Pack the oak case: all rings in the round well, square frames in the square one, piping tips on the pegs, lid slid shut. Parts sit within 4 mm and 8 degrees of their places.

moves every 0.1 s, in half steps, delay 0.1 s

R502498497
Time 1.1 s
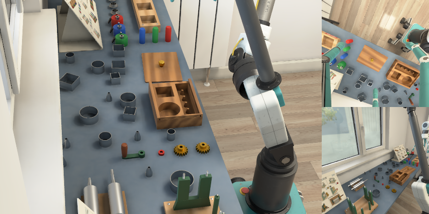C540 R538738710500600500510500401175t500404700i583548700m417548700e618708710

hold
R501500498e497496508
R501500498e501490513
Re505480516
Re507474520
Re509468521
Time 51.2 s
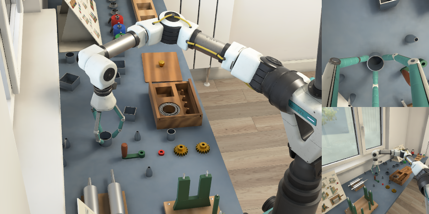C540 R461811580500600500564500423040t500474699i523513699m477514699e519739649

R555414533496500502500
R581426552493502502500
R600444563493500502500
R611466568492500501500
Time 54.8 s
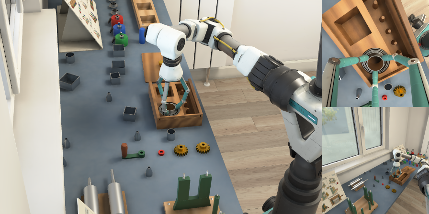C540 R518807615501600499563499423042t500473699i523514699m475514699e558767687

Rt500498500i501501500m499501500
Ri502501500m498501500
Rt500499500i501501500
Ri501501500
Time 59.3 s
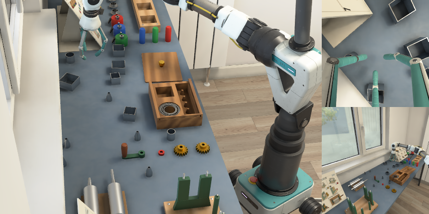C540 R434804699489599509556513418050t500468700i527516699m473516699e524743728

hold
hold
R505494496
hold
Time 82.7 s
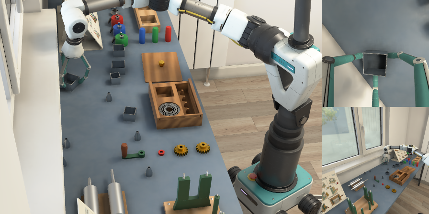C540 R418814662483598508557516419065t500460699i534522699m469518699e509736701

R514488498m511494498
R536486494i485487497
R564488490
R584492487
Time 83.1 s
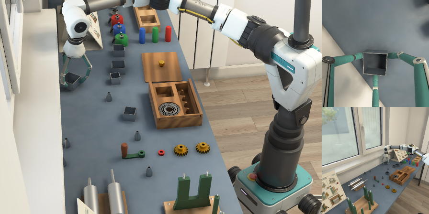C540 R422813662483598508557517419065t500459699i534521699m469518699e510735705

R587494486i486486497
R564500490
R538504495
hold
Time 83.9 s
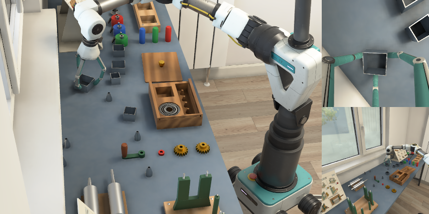C540 R433814660483598508557516419067t500458699i536521700m469518699e514734713

Rt500499500i501501500m499501500
Rt500498500i502501500m498501500
Rt500496500i504502500m494503500
Rt500496500m492504500
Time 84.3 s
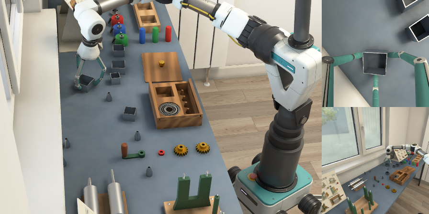C540 R433814660483598508557516419073t500455699i538523700m466520699e514734713

Rt500499500i502500500
hold
R504494498
R503480500e495506496
R503466500
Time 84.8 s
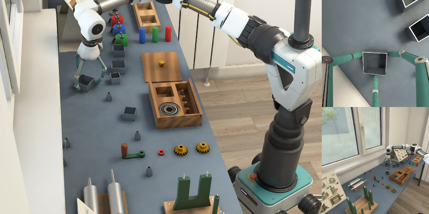C540 R433814660483598508557516419080t500454699i540523700m460523699e514734713

R503462500497508498500
R503466500495516496500t500499500i501501500m498501500
R503472500492528494500
R500474500490536490500
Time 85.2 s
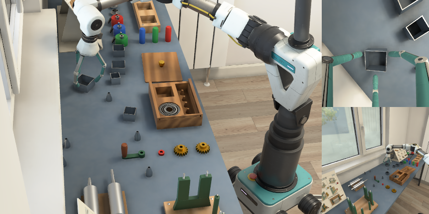C540 R433809660485599507553514416081t500453699i541524700m459523699e514733712

R499476502488542489500
R499478502489544487500
R499480502489544487500
R500480500491544486500
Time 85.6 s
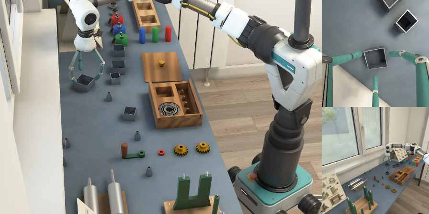C540 R433806660492600504533506406082t500453699i541524700m459524699e513732709

R499486502492540487500
R500494503495532489500
R502498501496520495500
hold
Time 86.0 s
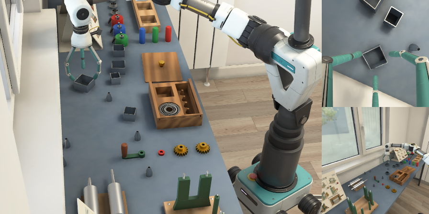C540 R433804660500600501513501401082t500453699i541524700m459524699e511732705

hold
hold
hold
R504518501
R503536502502502501500t500502500i498499500m502499500e491528499
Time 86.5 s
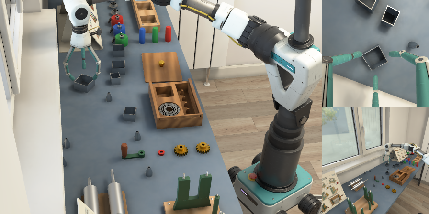C540 R433804660500600500510500400082t500453699i541524700m459524699e511733706

R503548502t500504500i495497500m505497500e490528497
R502542501t500502500i498499500m502499500e492524497
R503522500500500500500e494518495
R506508499e496512495
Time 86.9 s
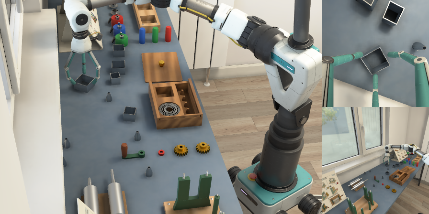C540 R433811660500600501509501400076t500456699i538522700m462522699e511736707

hold
Rt500503500i498498500m502499500
Rt500505500i496497500m504498500
Rt500505500i496497500
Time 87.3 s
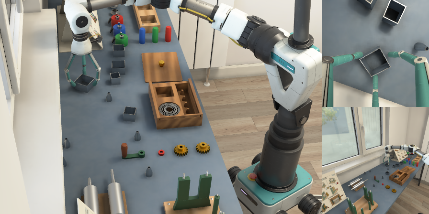C540 R433812660500600500509500400074t500457699i538522700m462522699e511736707

Rt500500501i495498500m504498500
Rt500499500i495498500m499500500
Rt500506499i494497499m506495500
Rt500513497i489493497m512492498
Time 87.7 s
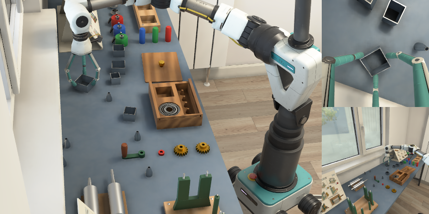C540 R433812660500600500509500400068t500458700i532519700m464522699e511736707

Rt500516497i485491496m518489497
R504492501
R506470499t500513498m517487496
R514444498
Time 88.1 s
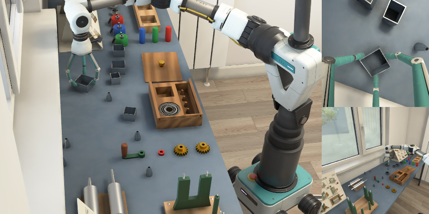C540 R433812660500600500509500400063t500461699i530518699m466522699e511736707

R540420489499494502500m516487496
R570412482499488502500
R602426475498480503500
R622446472496474502500
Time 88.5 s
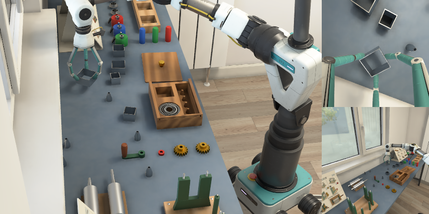C540 R439801659499600500513500401063t500461699i530517699m466522699e515731712

R634468469496470502500e537516571
R637480468496468502500
R640486468496468502500i487493497m516486496
R641488466495466504500
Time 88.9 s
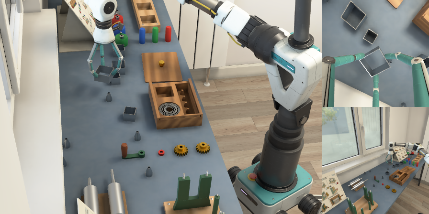C540 R460796654497600497529498404063t500461699i530517699m466522699e521734724

R641488466495466504500
R641490466495466504500
R639490465498466503500
R639490465498468503500
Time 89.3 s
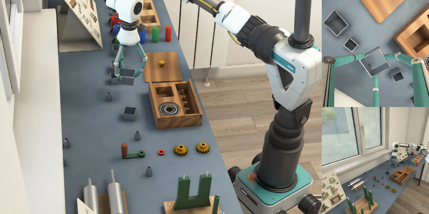C540 R482794649495600494547497412063t500461699i529518699m466521699e526737732

R639492465498470503500e514518522
R637496468498472503500
R620502474498480503500
R598508477499486502500m516485496
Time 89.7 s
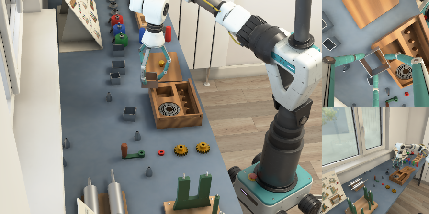C540 R504794643493599492561498421063t500461699i529518699m466521699e528738734

R562508483498494499500
R531504491
R512500497
hold
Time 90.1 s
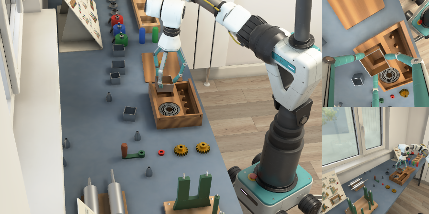C540 R514795641493599491564498423063t500461699i529517699m465521699e528738734

hold
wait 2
Ri489492498
R500498500
hold
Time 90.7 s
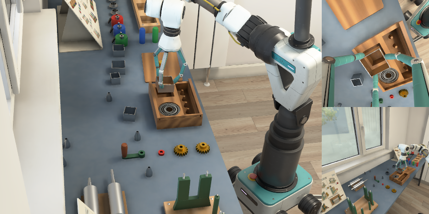C540 R514795641494599491564497423063t500461699i529517699m465521699e528738734

hold
hold
hold
R506504499500502500500
R508512499
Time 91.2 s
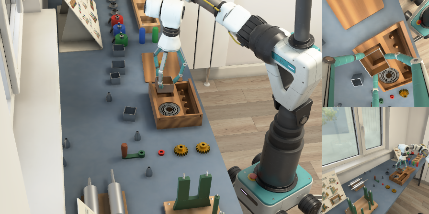C540 R514796641494599491564497423063t500461699i529517699m465521699e528738734

R508518499499502502500
R506516499
R504512501
R506508502
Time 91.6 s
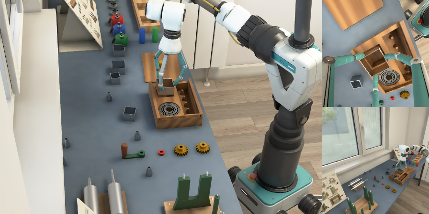C540 R514799641493599490563497423063t500461699i529517699m465521699e528739735

R506508505
R506508505503500500500
R504514501508500496500
R501522496511500491500
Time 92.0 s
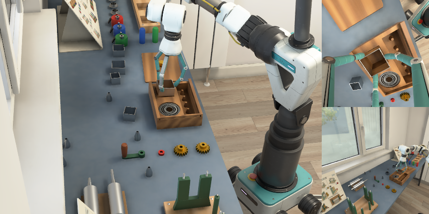C540 R515801642494599492563498423063t500461699i529517699m465521699e528740735

R497526490514500491500
R495528489514500491500
R497520490510500493500
Rt500510499i492495498m512488497
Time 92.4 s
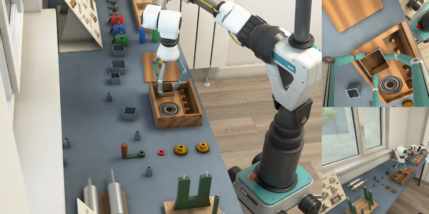C540 R515805641499600500563500423063t500461699i529517699m465520699e524736729

Rt500503499i497498499m504496499
R503500500t500499500i500501500m499500500
Ri501501500m499501500
Rt500499500i502501500m498501500
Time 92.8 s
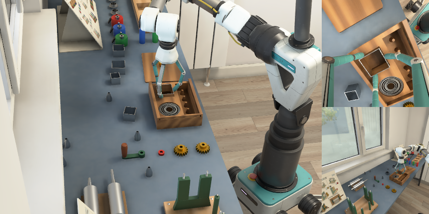C540 R514806641500600500563500422066t500458699i530517699m464521699e524735729

Rt500499500i503502500m498501500
Rt500497500i504503500m496502500
Rt500499500
Ri503502501m496502501
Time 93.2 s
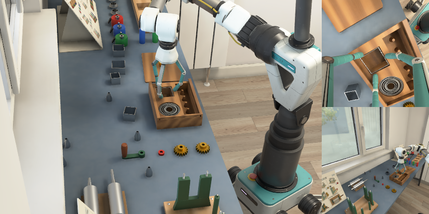C540 R514806641500600500563500422072t500456699i533519699m461523699e524736729

Ri503502501m497502501
Rm497502501
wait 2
R494480508
R482462521
R455460549502502501500i502501500m499500500e521530535
R430472575502504501500i503502500m503498500
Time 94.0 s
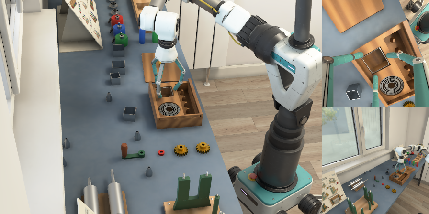C540 R512803642500600500563500423075t500457699i535521700m459524700e526736731

R412490594500506500500i503501500
R403498603500508500500t500499501
R402502604
R402502604502508501500
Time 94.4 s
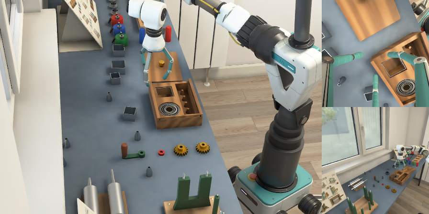C540 R498801657500600500561499420075t500456700i538522700m462522700e531745739

R401502601502508501500
R403502603503508502500
R403502603503506502500
R405504599502506504500
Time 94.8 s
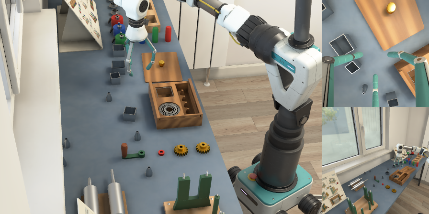C540 R481802674501600500557499418076t500455700i538522700m462522700e534750743

R416508588
R433512572
R459508547502502501500
hold
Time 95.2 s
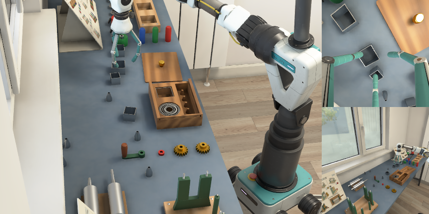C540 R468804688500600500555500417076t500455700i538522700m462522700e535751743

R496498505
hold
hold
hold
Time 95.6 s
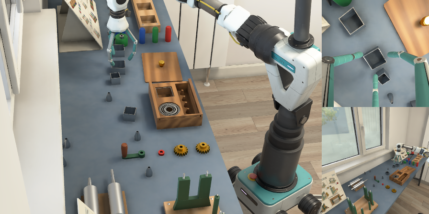C540 R466804689500600500555500417076t500455700i538522700m462522700e535751743

R501518498500498500500
R501538498t500503500i498499500m502499500
R501548498t500505499i495497499m505497499
R503542500t500502500i498499500m502499500
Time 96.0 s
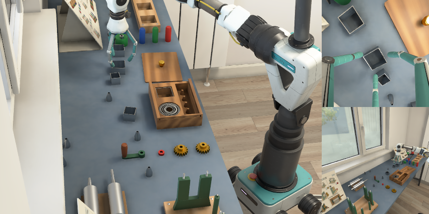C540 R466808689500600500556500417073t500457700i537521699m463522700e535752743

R503524500
Rt500499500
hold
Rt500503500i498499500m503498500
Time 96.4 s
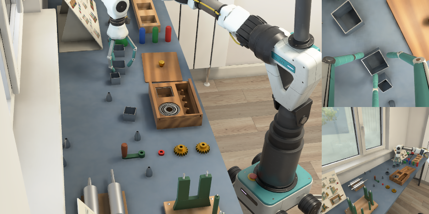C540 R466812689500600500556500417070t500458700i535520699m464521700e535752744

Rt500505500i496498500m505497500
Rt500505500i496498500
Rt500501500i496498500m501500500
Ri496497500
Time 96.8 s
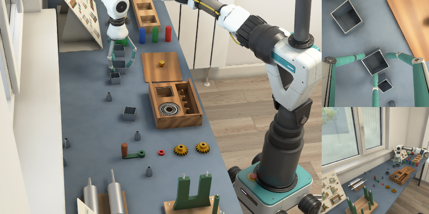C540 R466812689500600500556500417063t500462700i532518700m467520700e535752744

Rt500506499i494497499m507495498
Rt500511498i489493497m514490497
Rt500515496i484491495m519488495
R503492500t500514497
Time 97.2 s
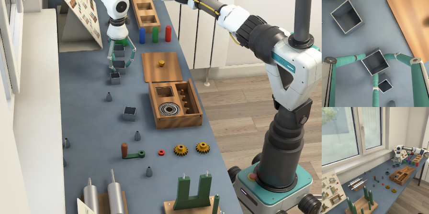C540 R466813689500600500556500417057t500464699i528516699m469520699e535753744

R504472498m518487495
R508446493i487493497
R526422474499498502500m517486496
R547412455498496503500
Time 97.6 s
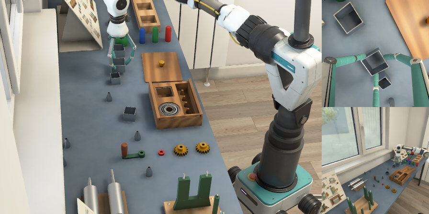C540 R466806688500600500556500417056t500465699i527516698m469520699e535751743

R571424433495496504500
R586442419495494504500
R595464411495494504500m517485495
R597478407493494502500
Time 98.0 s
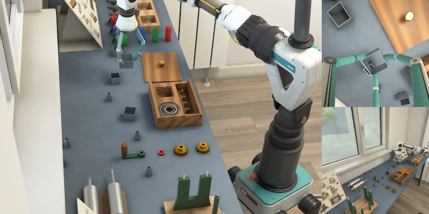C540 R478796676497600498558500419056t500465699i526516698m469520699e535750743

R598486406492494504500e494500498
R600490407492494504500e491496496
R601490405492494504500e488490489
R599488404492494504500e485480484
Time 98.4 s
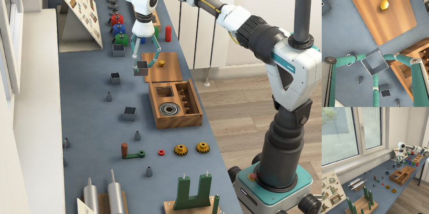C540 R494795661494600494561499421056t500465699i526516698m469519699e534748742

R599490404493494502500
R595494406493494502500m516485495
R583502420
R569508436
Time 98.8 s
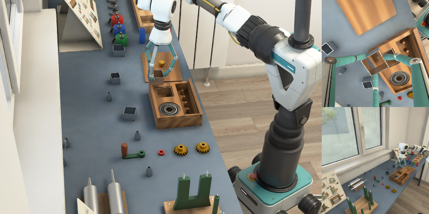C540 R509794646493599491563498423056t500464699i526516698m468519699e530741737

R544508460497498500500
R524504480
hold
hold
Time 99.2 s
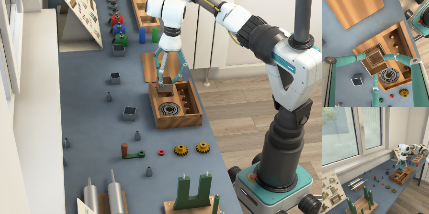C540 R514795641492599490564497423056t500464699i526516698m468519699e529738735

hold
R503510500500498500500
R503522500
R503526500502498501500
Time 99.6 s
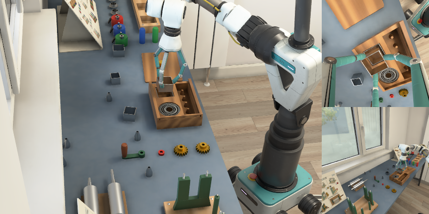C540 R514797641493599490564497424056t500464699i526516698m468519699e529739735

R503520500i489493498m516485496
R504512501
R508508503
R508508506
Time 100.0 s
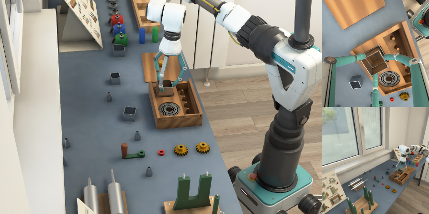C540 R514800641492599490565497424056t500464699i526516699m468519699e529740736

R508508506501500498500m517484495
R504514501506500495500
R499520494511500491500
R497524488515502489500
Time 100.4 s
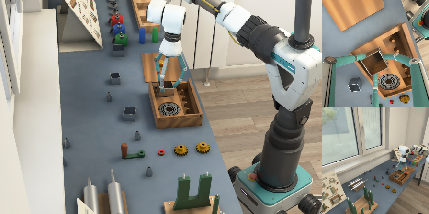C540 R515803642495600493565498424056t500464699i525515699m468518699e528740735

R495520486517502490500e469476458
R497514490513502492500i491494497m517486495
R499506494t500510498i493495498m513489497
Rt500503499i498498499m504496499
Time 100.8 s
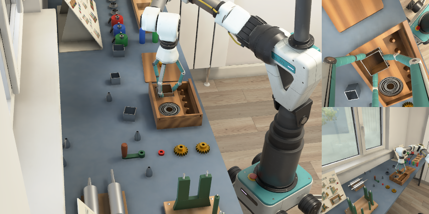C540 R514806641500600501564501423056t500464699i526515699m468518699e524736729

Rt500499500i500501500m499500500
Ri501501500m498501500
Rt500499500i501501500m497501501
Rt500499500i502502500m497501501
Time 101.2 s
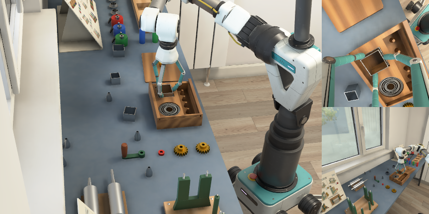C540 R514806641500600501564501423060t500461699i527516699m467519699e524736729

Rt500498500i503502500m496502501
Rt500499500m495502501
Rt500501500i501501500m494503501
Rt500501500
Rm494503501
Rm494503501
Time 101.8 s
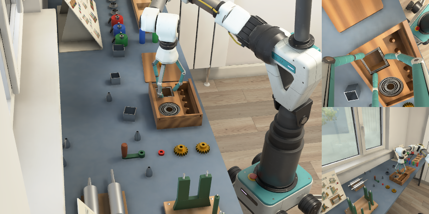C540 R514806641500600500564501423064t500461699i530518699m464520699e524736729

Rm494503501
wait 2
R493482512
R483468530m496502501
R463464565500502500500i501500500m500500501
R447472593i505502500m504498499
